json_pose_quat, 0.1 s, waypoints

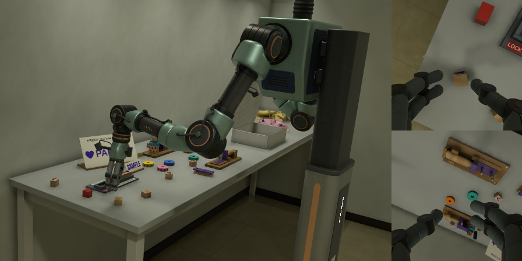R 462 -300 1021, 41 -7 -91, -44 86 -27, 38, tips 0 -28 146, 12 27 147, -12 27 147. L 465 413 834, 4 9 -100, 48 -88 -6, 38, tips 0 28 146, 12 -27 146, -12 -27 146. Base. Camera -508 1377 1346, 55 -80 -22, -81 -58 8
{"right": {"position": [0.462, -0.300, 1.021], "rotation": [0.195, -0.252, 0.944, -0.089], "gripper": 0.038, "thumb": [0.000, -0.028, 0.146], "index": [0.012, 0.027, 0.147], "middle": [-0.012, 0.027, 0.147]}, "left": {"position": [0.465, 0.413, 0.834], "rotation": [0.038, -0.968, -0.247, -0.032], "gripper": 0.038, "thumb": [0.000, 0.028, 0.146], "index": [0.012, -0.027, 0.146], "middle": [-0.012, -0.027, 0.146]}, "base": [0.000, 0.000, 0.000]}

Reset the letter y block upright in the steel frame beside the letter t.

{"right": {"position": [0.461, -0.300, 1.021], "rotation": [0.191, -0.254, 0.944, -0.085], "gripper": 0.039, "thumb": [0.000, -0.029, 0.146]}, "left": {"position": [0.464, 0.403, 0.837], "rotation": [0.005, -0.974, -0.226, -0.003]}}
